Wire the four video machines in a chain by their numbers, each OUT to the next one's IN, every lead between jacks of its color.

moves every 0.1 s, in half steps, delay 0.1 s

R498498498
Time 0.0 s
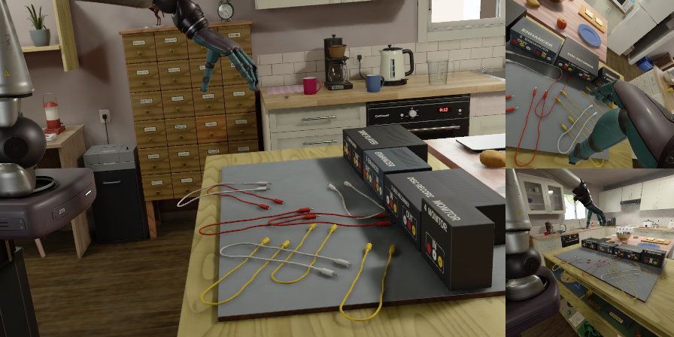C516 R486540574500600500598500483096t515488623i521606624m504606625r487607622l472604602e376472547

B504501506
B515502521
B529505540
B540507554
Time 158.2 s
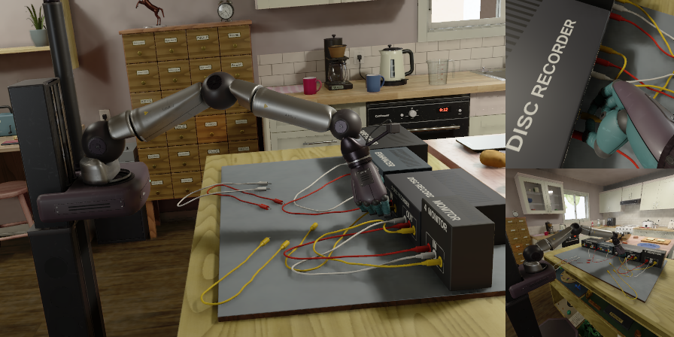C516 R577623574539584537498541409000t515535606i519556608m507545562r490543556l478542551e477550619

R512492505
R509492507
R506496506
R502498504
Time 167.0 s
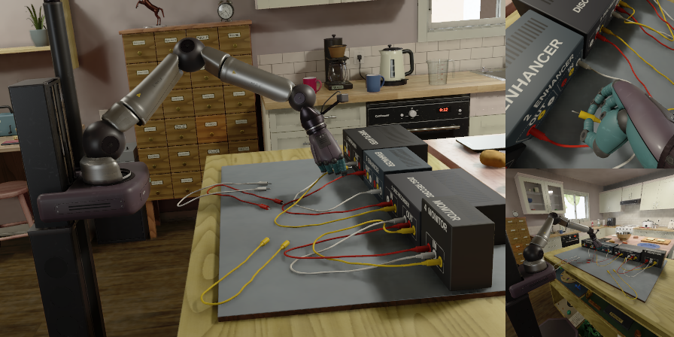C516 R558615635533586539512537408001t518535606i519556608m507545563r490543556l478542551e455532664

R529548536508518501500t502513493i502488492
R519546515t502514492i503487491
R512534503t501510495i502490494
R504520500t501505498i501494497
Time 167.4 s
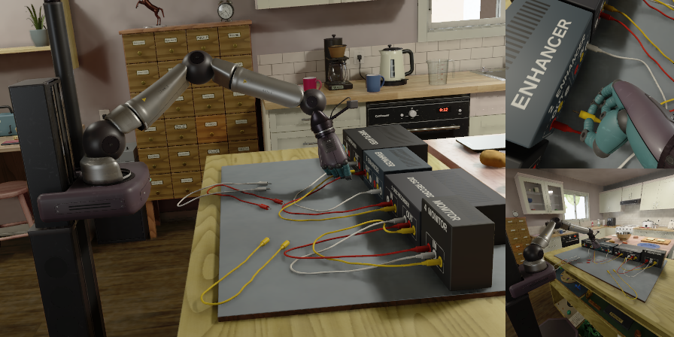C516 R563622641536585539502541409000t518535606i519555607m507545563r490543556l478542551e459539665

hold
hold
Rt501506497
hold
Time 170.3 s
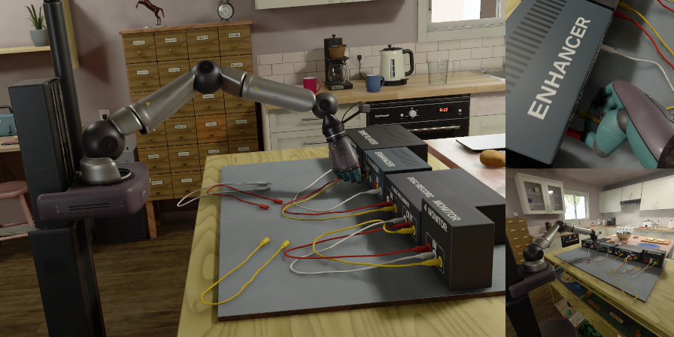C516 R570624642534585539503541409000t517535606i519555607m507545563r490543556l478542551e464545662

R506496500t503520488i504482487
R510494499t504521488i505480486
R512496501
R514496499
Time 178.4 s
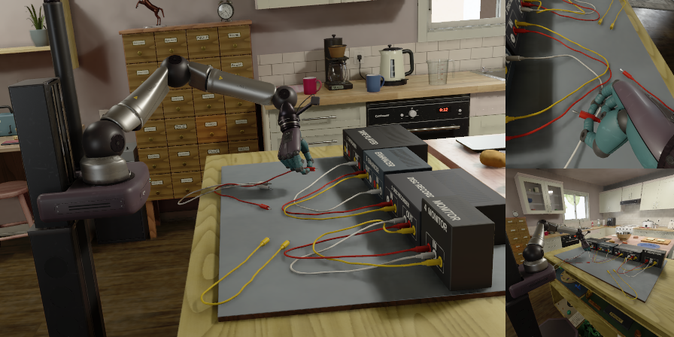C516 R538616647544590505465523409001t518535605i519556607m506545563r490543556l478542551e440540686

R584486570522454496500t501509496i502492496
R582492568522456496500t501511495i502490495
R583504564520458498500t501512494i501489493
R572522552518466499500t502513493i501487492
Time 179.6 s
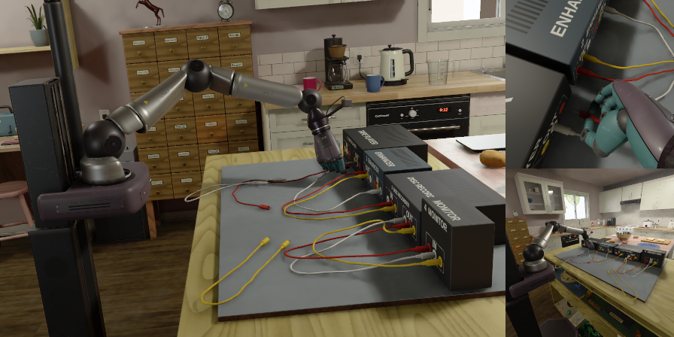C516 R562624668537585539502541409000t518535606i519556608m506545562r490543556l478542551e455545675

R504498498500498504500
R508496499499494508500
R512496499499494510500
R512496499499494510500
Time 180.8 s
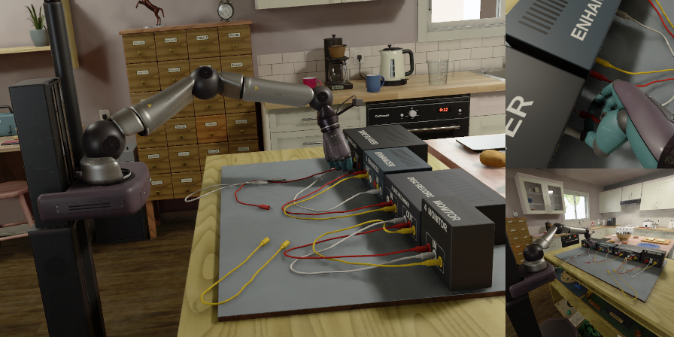C516 R568624668529587539504540408000t517535606i519556608m506545562r490543556l478542551e462550670

Rt502509496i502491495
Rt502510495i502490494
Rt502512494i502489493
Rt502513493i502487492
R502496498t503519488i504482487m500500501
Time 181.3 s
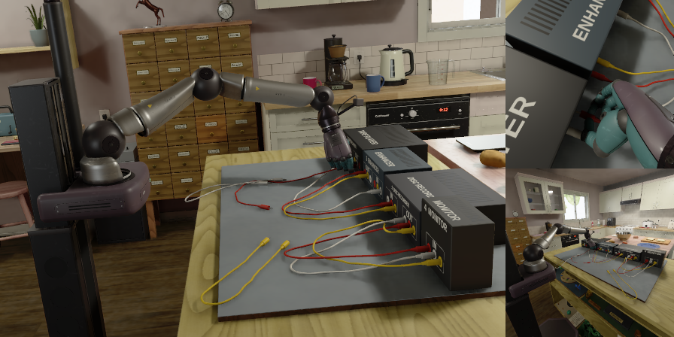C516 R568624668529587539504540409000t517536606i519556608m506545562r490543556l478542551e462551670

R506496500t503521487i504480486
R508494501i503479485
R510494499
R512494499
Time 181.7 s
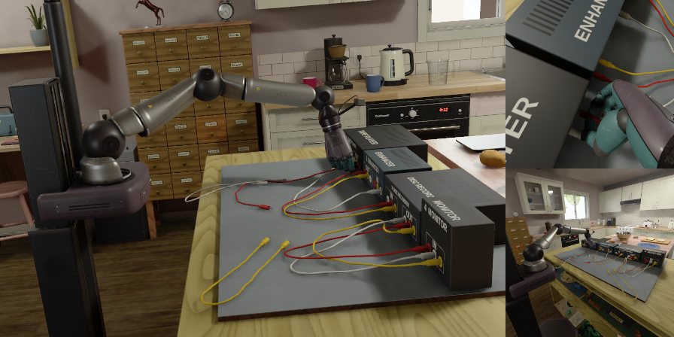C516 R569624668529587539503540408000t517536606i519556608m506545563r490543556l478542551e463552669

R516494499
R518494499
R514492501
R508492501
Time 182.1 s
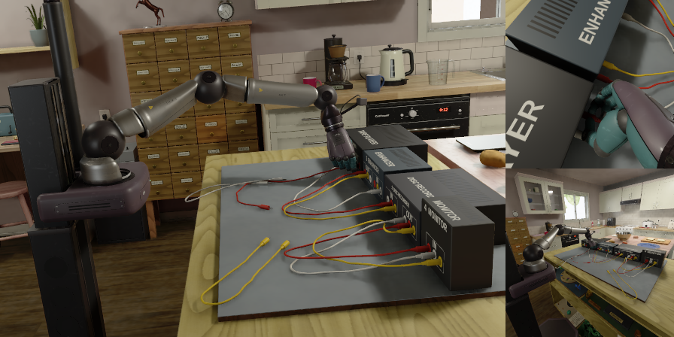C516 R571624668529587539503540408000t516537606i518556608m506545563r490543556l478542551e465554667

R506494504
R504498502
R498498498
R496498498
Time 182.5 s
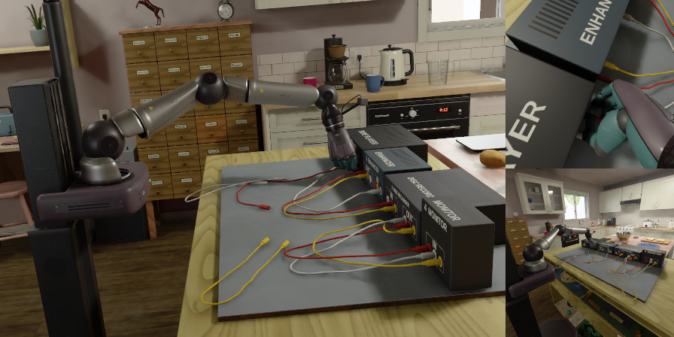C516 R571624668529587539503540408000t516537606i518556608m506545563r490543556l478542551e465554667

R496498496t506521486i505479484
hold
hold
R498498498
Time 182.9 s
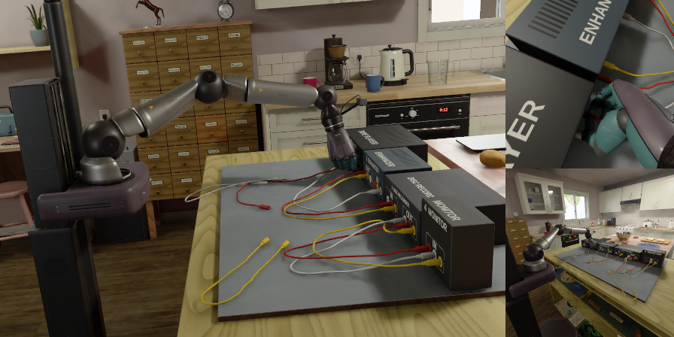C516 R570624668529587539504540409000t517536606i518556608m506545563r490543556l478542551e464553668

hold
Rt504516490i504484489
Rt501506497i501494497
R498498498t500499500i500501500
Rt500497501i500503500
Rt500495501i500505500
Rt500494501i499506499m500499505r500499504l501498503
Rt500497499m500498507r500499503l500499503
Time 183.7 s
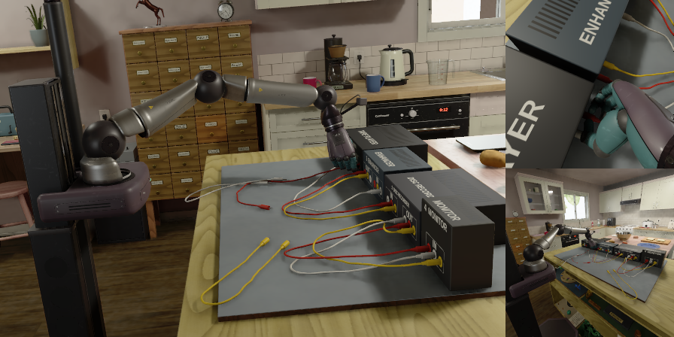C516 R570624668529587540504540409005t517532607i518560608m506545563r490543556l478542551e464552668

Rt500500499i499501499m500498507r500498506l501498505
R496496496m500500506r500499504l500499503
R492488497i500499500m500501504e497502508
R486478497t500498500i499502500m500500502r500500502l500500502e489490511
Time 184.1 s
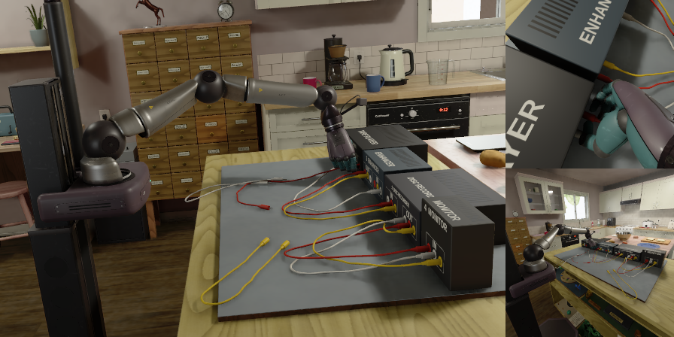C516 R570624668529587539504540409007t517531606i518563607m506543572r490541562l478540556e464552668

R468468497m500500502r500500502
R449462490498498500500t500498500i500502500r500500502
R433466461496492498500r500500502l500500502
R426476432494484496500r500500502
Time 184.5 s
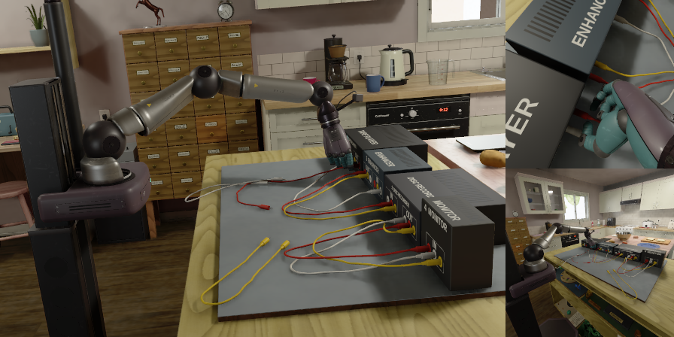C516 R565619667529587539504540408010t517529606i517565608m506543574r490541564l478540558e457544672

R428488399492478497500
R433496383490474497500l501499501
R438500377488472497500
R442502374488472495500
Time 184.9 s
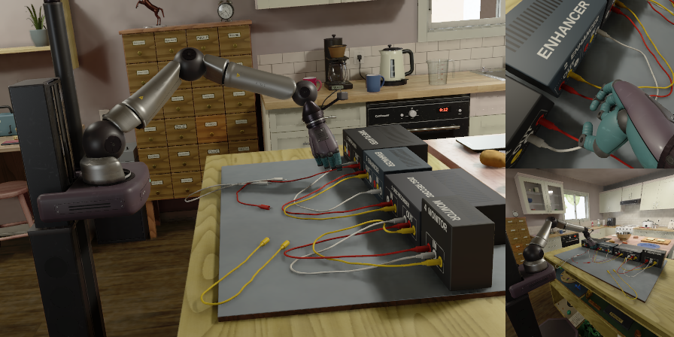C516 R554617651526588539517535408010t517529606i518565608m506543574r490541566l478539560e450531670

R442502372487472493500
R444502372489470493500
R442500372489470493500
R444500372489470493500
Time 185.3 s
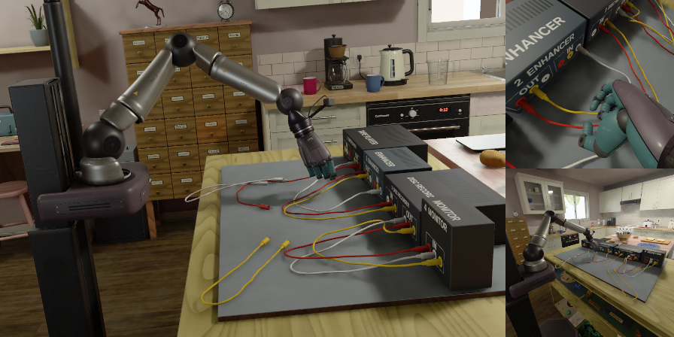C516 R545617630523590537534529410010t517529606i518565608m506543574r490541566l479539560e447520659

R442502374489472493500
R444502374489472491500
R444502372491470491500
R444502372491470491500
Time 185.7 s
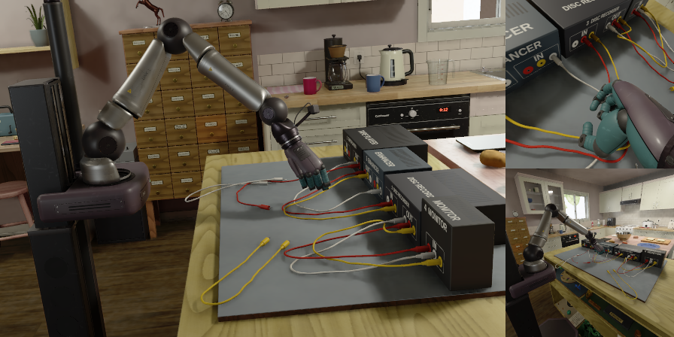C516 R536618609521591536549521416010t517529606i518566608m506543574r490541566l479539560e446510639

R444500374491470491500e469464340
R446500380493472491500e462476345
R447500384493472491500e454486345
R449500386493472491500e446496346
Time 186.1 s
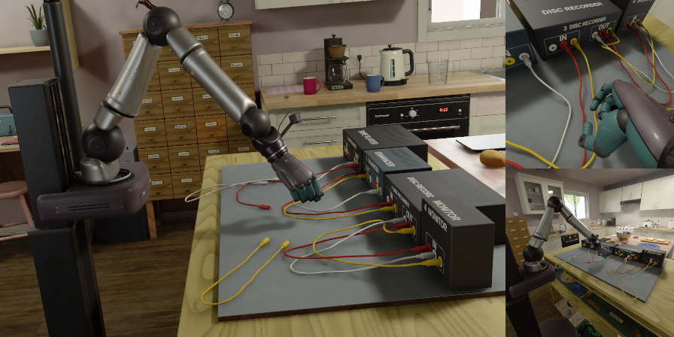C516 R528619588520591535564515425010t517529606i518566608m506543574r490541566l479539560e441505613

R447502384493472491500e438504350
R448500382493472489500e432514355
R446500378495472488500e427522361
R444500374495470486500e426530373
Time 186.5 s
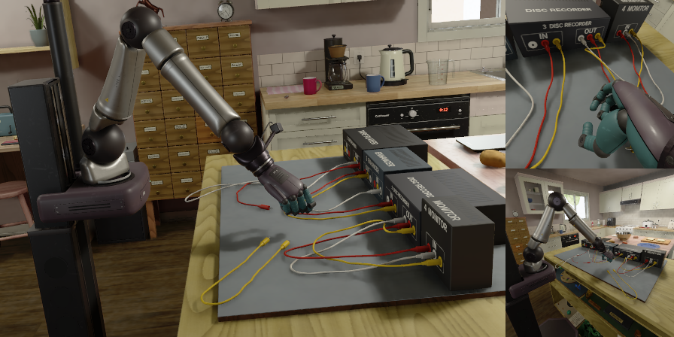C516 R520619569519592535576509435010t517529606i518566608m506543574r490541566l479539560e431506588

R444500378495470488500e433534393
R449500392497474488500e447534416
R459500413497480490500e461528437
R469500436499484492500e474522456
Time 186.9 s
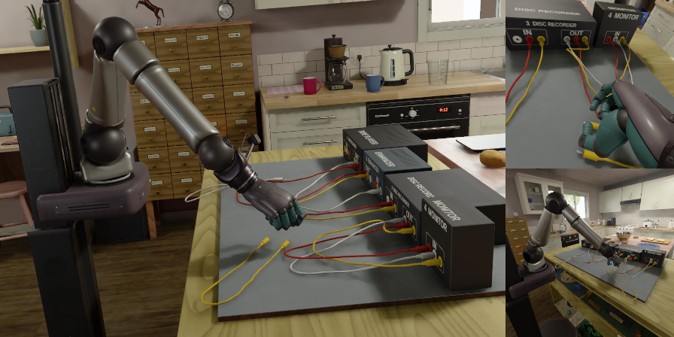C516 R512619549520591537586502448010t517529606i518566608m506543574r490541566l479539560e422512572

R479500458e484516471
R488500477500494498500
hold
hold
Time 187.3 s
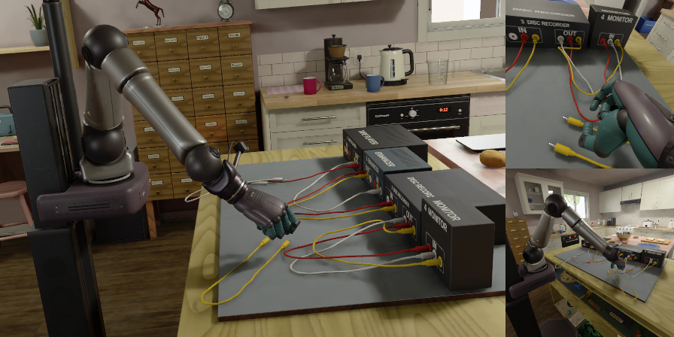C516 R509620542520591538589500454010t517529606i518566608m506543574r490541566l479539560e420514569

hold
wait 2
R498500504
R498500506
hold
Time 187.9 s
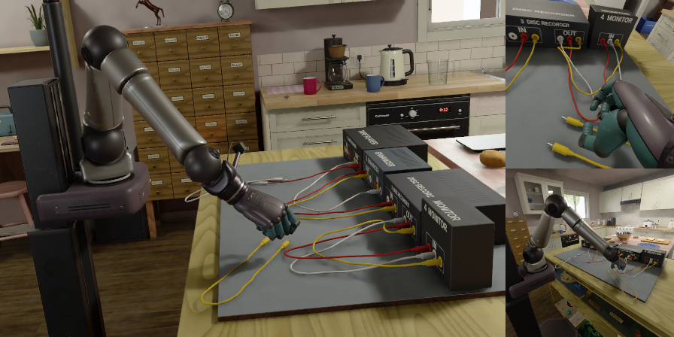C516 R509620542520591538589500454010t517529606i518566608m506543574r490541566l479539560e420514569

hold
hold
R500508506
R503518512
R508538519500498500500
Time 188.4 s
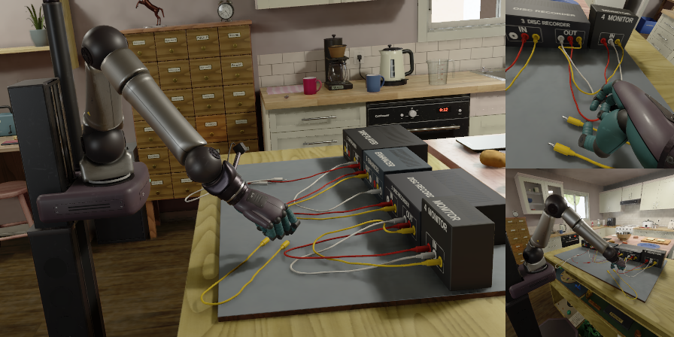C516 R509621543520591538589500454010t517529606i518566608m506543574r490541566l479539560e420514568

R510550525t500505500i500495500
R510554523498498500500
R508550519i500495500
R505534514i501495500
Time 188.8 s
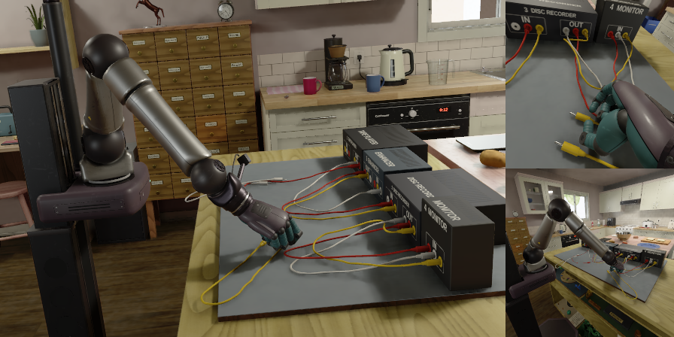C516 R511630546519591537589500455004t517533606i518561608m506543574r490541566l479539560e421520563

R503522508i500495500
R500508504500500500500t500501500i500495500
R498504504t500499500i500499499
Rt501505498i501494497m500500498r500500499l500501499
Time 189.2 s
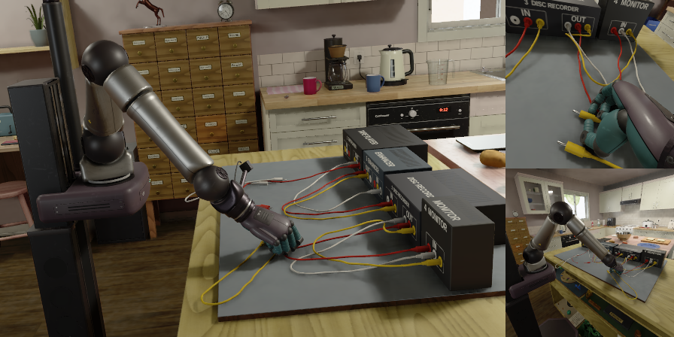C516 R512632547519591537589499455002t517534606i518558608m506543574r490541566l479539560e421521561

Rt501511494i502488493m500500497r500500497l501500497
Rt502515492i503485491m500500497l501500497
Rt502513493m500500497r500500497l501500497
Rm500500497r500500497l501500497
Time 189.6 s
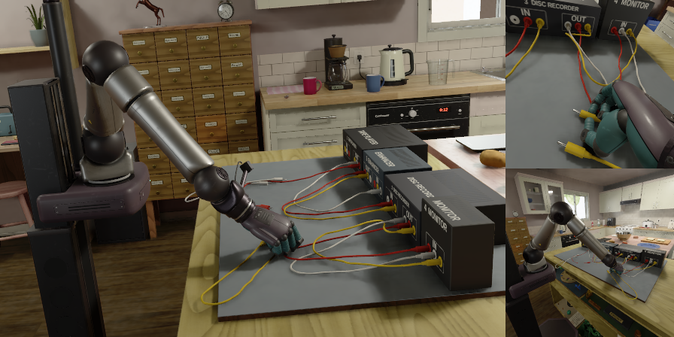C516 R512632547519591537589500455000t518536605i519557607m506543571r490540563l479539557e421522561

Ri503485492m500500497
R496496504t501513493m500500497r500500497l500500498
R496488504m500500497l500500498
R498472506t501514493m500500497r500501497l500500498
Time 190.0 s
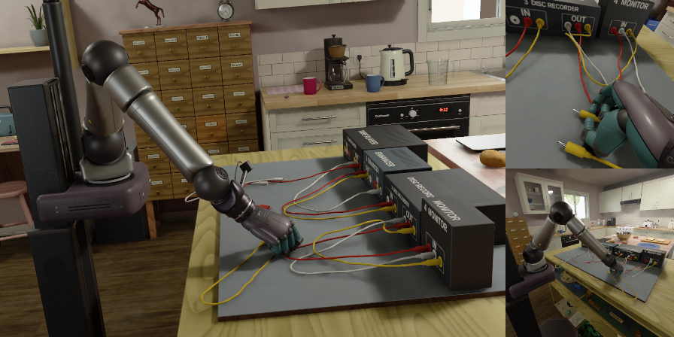C516 R512632547519591537589500455000t518536605i518557608m506543567r490540560l479539554e421521561

R501452508500502500500
R512436519500508502500t501510494i502488493m500501497r500501498l500501499
R527430540502518506500t501506497i502492496r500501498l500501499
R547438564505528508500
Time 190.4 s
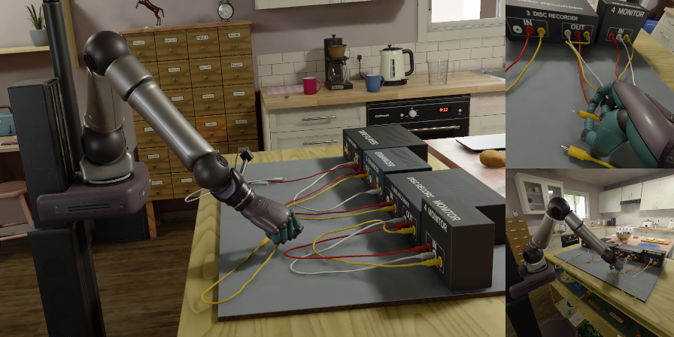C516 R513623550520591537587501451000t517535606i524555608m506544564r490541557l479540552e422514570

R561454581507536509500m500501499r499501499l500501499
R567470589507540509500i499493496r499501499
R569478591507542511500e585474642
R569480591507542509500e582486650
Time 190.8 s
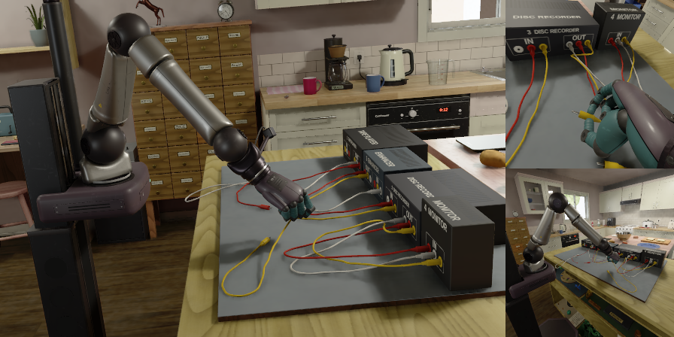C516 R524617564522591536575508434000t517535606i519556608m506545563r490542556l478541551e434507590

R569480591507542508500e577496656
R567484589504542504500t501508496i501492496r500501500l500501500e569508659
R565486587496542498500e563520668
R563490583489540493500t501507497e557536682
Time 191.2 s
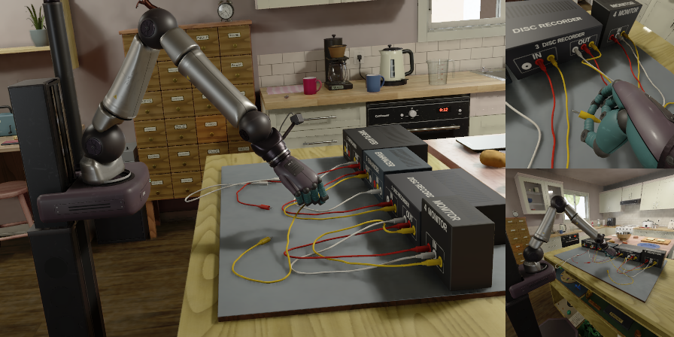C516 R535615578527591532556512418000t517535606i519556608m506545563r490543556l478542551e445508616

R558494580481536489500t501509496i502491495e552556701
R554496576475534488500t501510495i502490494e545584715
R554496572469532486500t501512494i503488493e536616724
R554494570467532487500t501513493i503487492e522650721
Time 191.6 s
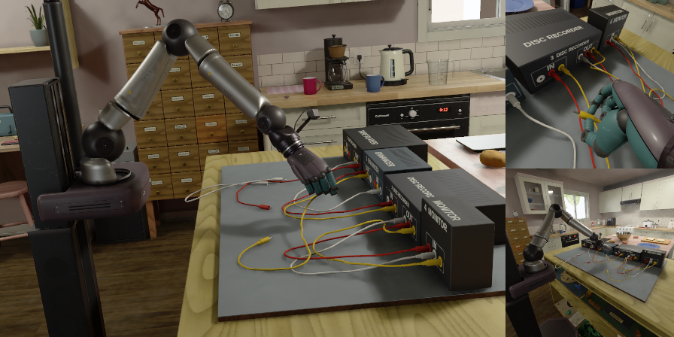C516 R545615590537592514539499408000t517535606i519556608m506545563r490543556l478542551e452519649

R552494568465532489500t501515491i503486490e512678702
R554492568465530489500i503485490
R552494568465530491500
R551498566465530493500
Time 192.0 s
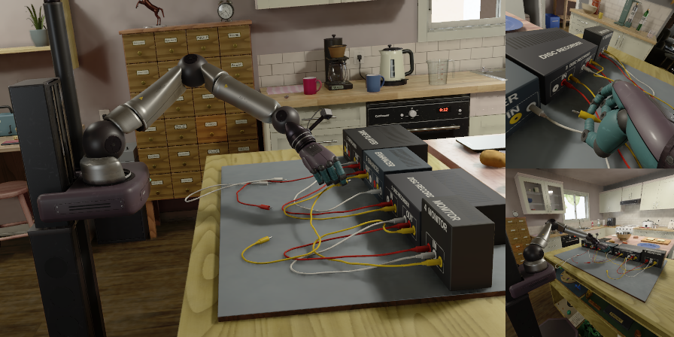C516 R554614601543590489522478405000t516535606i519555608m506545563r490543556l478542551e453548679

R553510564465530495500t501513492i502487491
R553524560468528497500t501512493i502488492
R546542545476522498500t500507496i501492495r500500499
R534552527484514499500
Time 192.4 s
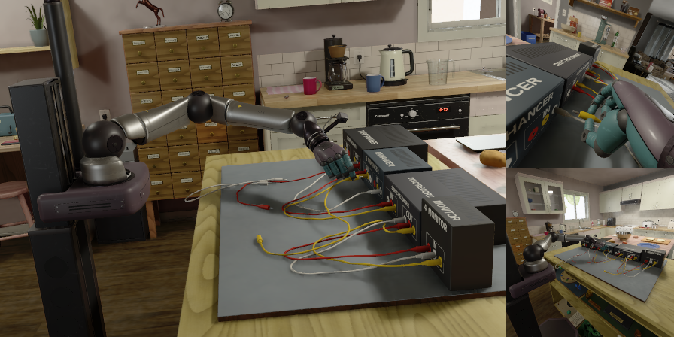C516 R562616611542584466506460408000t516535606i519555608m506545563r490543556l478542551e454575685

R521548510t501509495i502490494
R510536503t501508496i502491495
R504520498t500507497i501493496
hold
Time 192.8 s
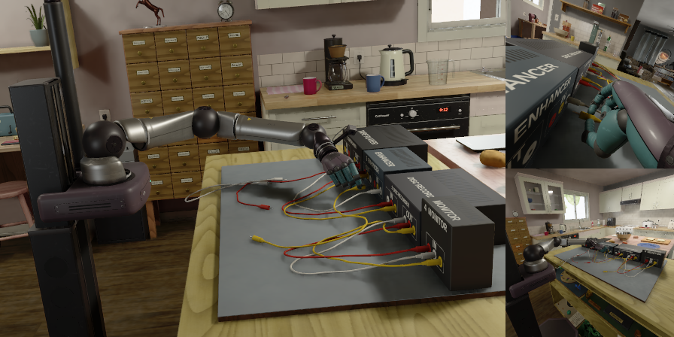C516 R565623612541583462503457410000t516535606i520555608m506545563r490543555l478542551e457583683

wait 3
R498498498
hold
R498498496
hold
R498498496500502498500
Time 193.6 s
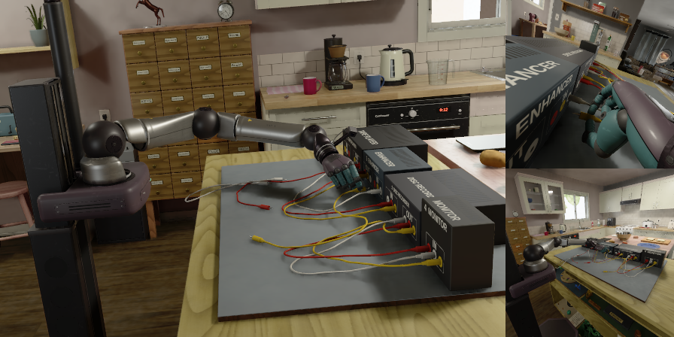C516 R566624612541583462503457410001t515535606i519556608m506545563r490543555l478542551e457583683

R498498496
hold
R498498498500500500500
R498498498
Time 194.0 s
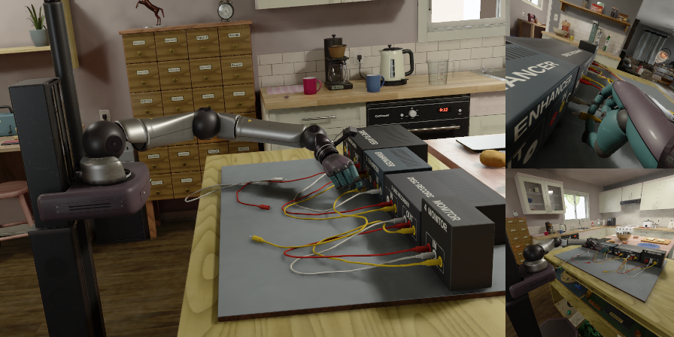C516 R566624612541583462502457410001t515535606i519556608m506545563r490543555l478542551e457583683

R500498498500504502500
R504496498502510504500
R508494497502516504500
R510494497502516504500
R510496499502514504500
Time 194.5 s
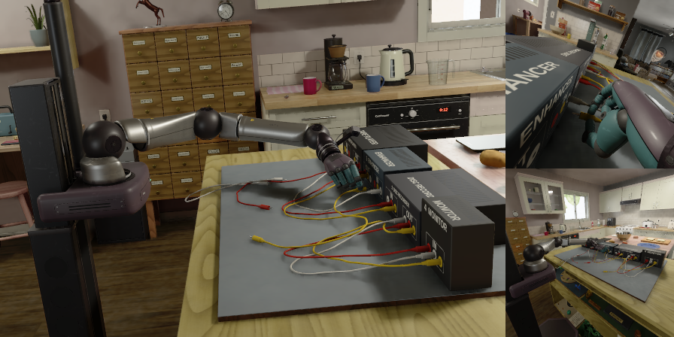C516 R566623612537584460498458409001t515535606i519556608m506545563r490543555l478542551e460583679

R510496499502510504500
R510496497500508502500
R510498499
R510498497500502500500
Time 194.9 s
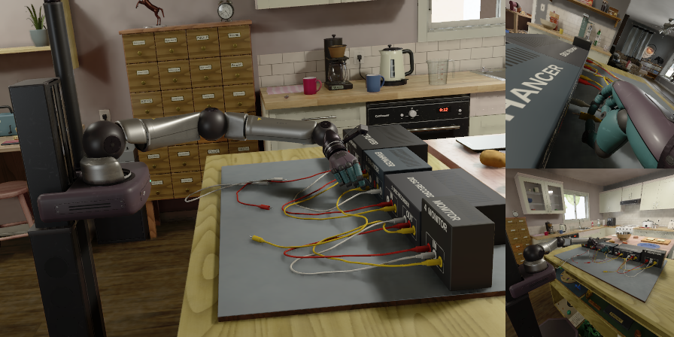C516 R568623612533584458493458409001t515535606i519556608m506545563r490543555l478542551e464583675

R512500499
R512498499
R514498499
R510498499
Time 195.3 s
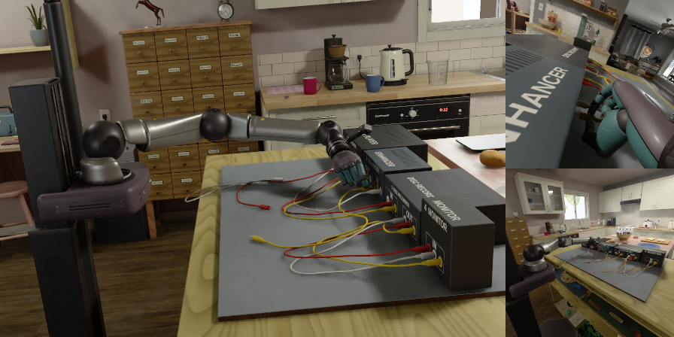C516 R571623612533585458493458409001t515535606i519556608m506545563r490543555l478542551e466583672

hold
Rt502509496i502491494
Rt502510495i502489493
Rt503512494i503488492
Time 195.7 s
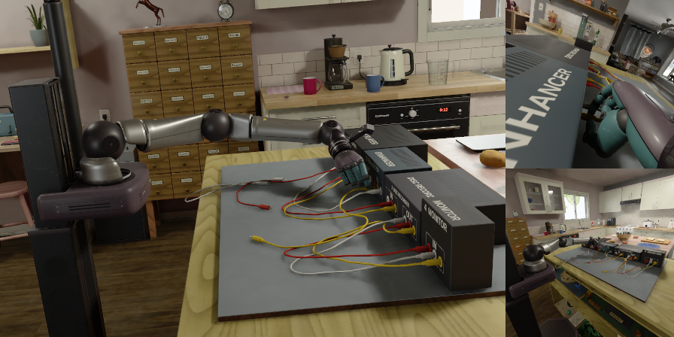C516 R571623612533585458492458410000t514535606i519556608m506545563r490543555l478542551e466583671

Rt503513493i502487492
Rt503515492i500486491
R502498500t504518489i504482487
R504496500t505520487i505480484
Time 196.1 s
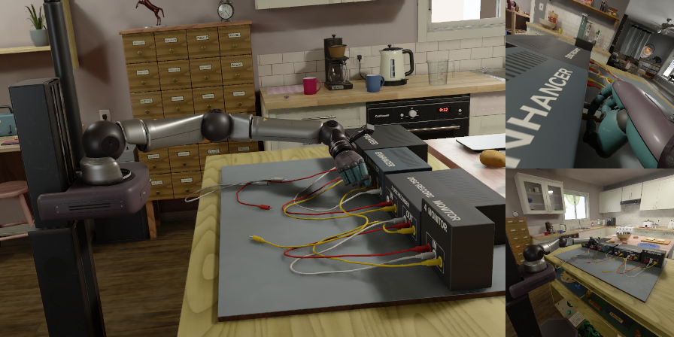C516 R572623612533585458493458409000t513536606i519556608m506545563r490543555l478542551e466583671

R508496501t505521487
R510498501
R516498501i505479484
R518498499
